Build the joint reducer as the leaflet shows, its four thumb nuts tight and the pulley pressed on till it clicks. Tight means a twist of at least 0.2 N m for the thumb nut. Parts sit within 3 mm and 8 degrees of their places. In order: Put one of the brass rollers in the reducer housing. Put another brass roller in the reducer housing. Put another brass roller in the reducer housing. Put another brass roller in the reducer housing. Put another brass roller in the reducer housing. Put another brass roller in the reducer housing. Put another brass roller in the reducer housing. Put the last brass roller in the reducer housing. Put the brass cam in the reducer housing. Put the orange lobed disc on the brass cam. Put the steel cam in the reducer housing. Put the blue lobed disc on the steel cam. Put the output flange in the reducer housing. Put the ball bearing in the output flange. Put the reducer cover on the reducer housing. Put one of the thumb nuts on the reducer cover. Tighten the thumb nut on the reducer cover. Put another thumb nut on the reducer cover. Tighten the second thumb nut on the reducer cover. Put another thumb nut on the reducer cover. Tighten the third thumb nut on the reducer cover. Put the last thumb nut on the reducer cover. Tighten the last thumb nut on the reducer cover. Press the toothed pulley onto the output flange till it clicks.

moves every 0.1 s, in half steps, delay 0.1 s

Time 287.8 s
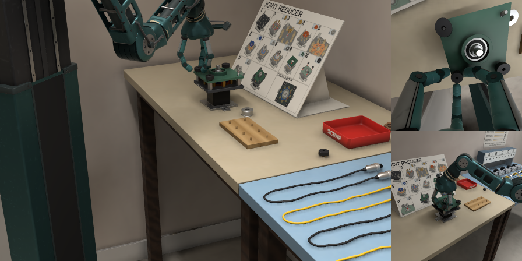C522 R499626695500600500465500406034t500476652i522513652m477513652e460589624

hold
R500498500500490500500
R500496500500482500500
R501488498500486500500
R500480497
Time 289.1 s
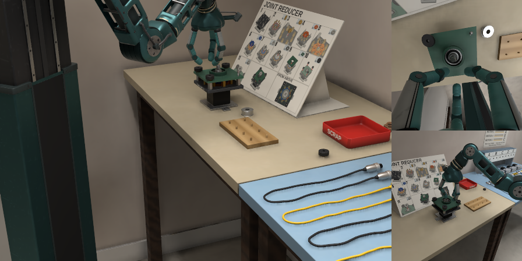C522 R506617685500600500471500404036t500474653i523513652m477513652e465589620

R564496416498510499500
R563498417500510500500
R563504417499510502500
R564510416497510500500
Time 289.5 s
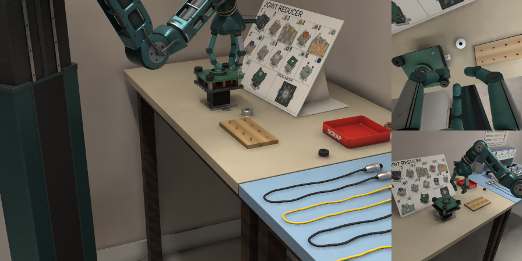C522 R522616664500600501463501407036t500474653i523513652m477513652e469590612

R561516416498508499500
R560522418500508500500
R559528416500508500500
R559528416498508499500
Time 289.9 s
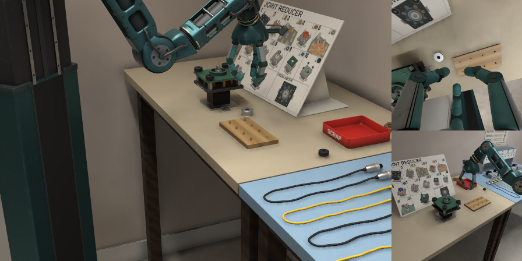C522 R536620645499600500456500410036t500474653i523513652m477513652e474590605

R559528416498508499500
R560528418498508499500
R560528418500508497500
R560526418501508498500
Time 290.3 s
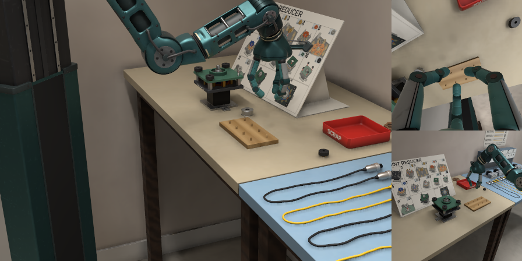C522 R549626627499600500451500413036t500474653i523513652m477513652e480589598

R559526416500508500500
R559528416498508499500
R559528416498506499500
R559526419500506500500
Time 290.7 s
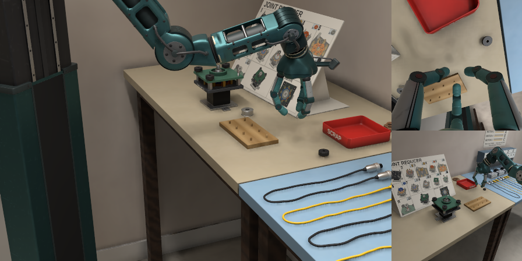C522 R562632608500600500446500416036t500474653i523513652m477513652e488584591

R553526427500506500500
R544528438500506497500
R529528459500502497500
R514528478
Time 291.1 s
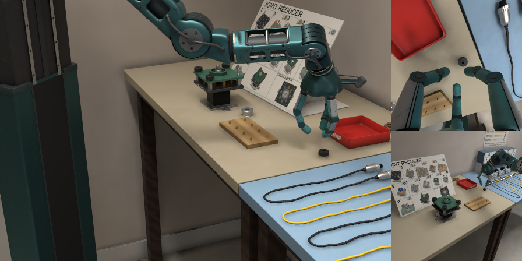C522 R574639592499600500442500419036t500474653i523513652m477513652e499575584

R503518492
hold
hold
hold
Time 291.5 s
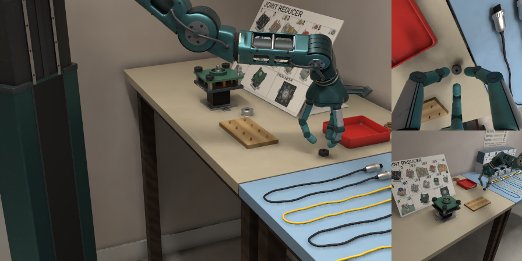C522 R576642589500600500442500418036t500474653i523513652m477513652e501572582

R500516500500498500500
R500530500
R500528500
R500520500498500499500
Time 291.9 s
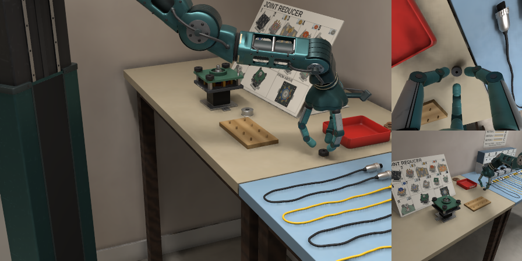C522 R576646590500600500443500418036t500474653i523513652m477513652e503571582

R500518500
R500518500
hold
hold
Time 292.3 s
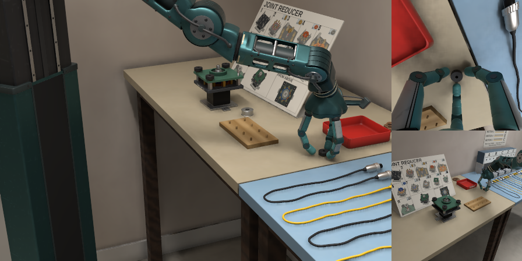C522 R576650590500600499443500418036t500474653i523513652m477513652e505568582

R500502500
hold
hold
Rt500503500i498499500m502499500
